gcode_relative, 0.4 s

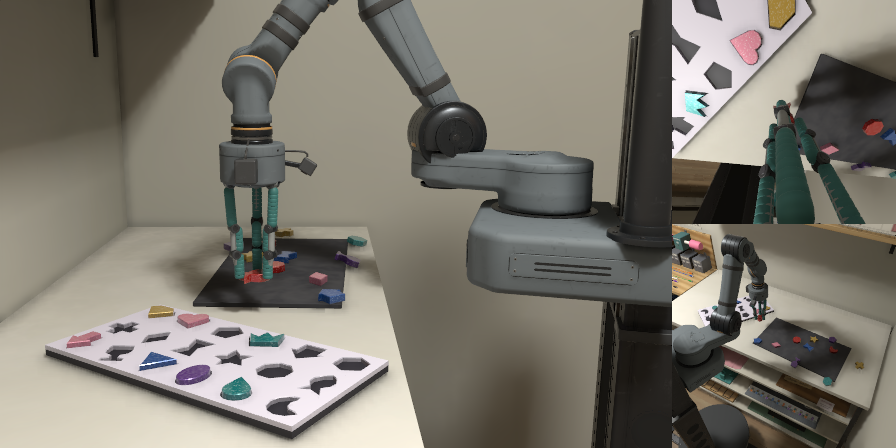R 495 81 901, 0 0 -100, 96 -28 0, 35. Base. Camera 73 1086 1197, 27 -94 -20, -96 -28 0

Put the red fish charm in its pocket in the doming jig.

G91 G1 X-54.9 Y73.9 Z-1.2 A0.3 B0.0 C8.2 S25.4
